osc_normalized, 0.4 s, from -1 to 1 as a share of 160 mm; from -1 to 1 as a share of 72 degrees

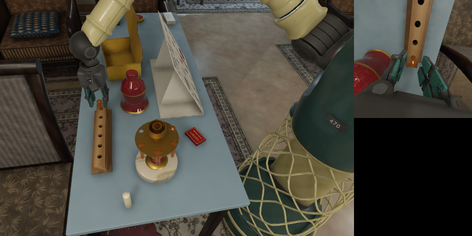R 728 -568 107, 0 -1 -100, 86 -52 0, 38. Base. Camera 850 91 747, -40 -52 -76, -84 53 7

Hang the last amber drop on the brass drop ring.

[0.001, -0.003, -0.004, 0.000, 0.000, 0.000, 1.00, 0.000, 0.000, 0.000]
